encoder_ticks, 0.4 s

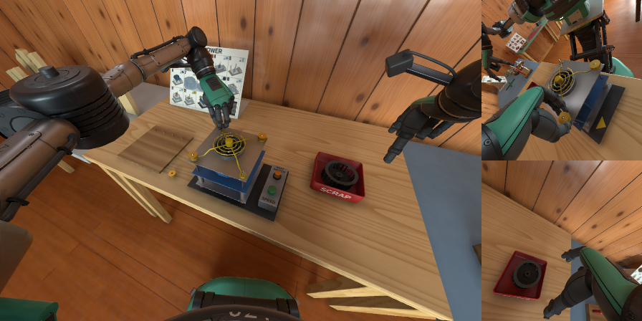R joints 116 82 -95 132 -116 94 -99, 437 -323 228, 0 0 -100, 82 -57 0, 96, tips 15 -12 123, 23 106 124, 6 106 126, -10 40 66, -22 39 60. L joints 99 13 -89 33 123 -106 -113, 575 111 167, 2 -1 -100, 75 66 1, 18, tips 16 -30 124, 24 -62 125, 6 -63 125, -10 -42 56, -22 -42 51. Torso joints 233. Base. Head 4 41. Camera 142 5 481, 66 5 -75, 7 -100 -1
3370,2982,971,3550,728,3118,924,96,15,-12,123,23,106,124,6,106,126,-10,40,66,-22,39,60,3170,2197,1037,2427,3450,838,759,18,16,-30,124,24,-62,125,6,-63,125,-10,-42,56,-22,-42,51,233,0,0,2048,2094,2515

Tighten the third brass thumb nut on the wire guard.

3370,2983,971,3549,729,3117,923,96,15,-12,123,23,106,124,6,107,125,-10,40,66,-21,39,60,3173,2131,1027,2325,3425,777,668,3,15,-44,120,23,-52,122,6,-54,122,-10,-42,57,-22,-42,51,233,0,0,2048,2094,2515
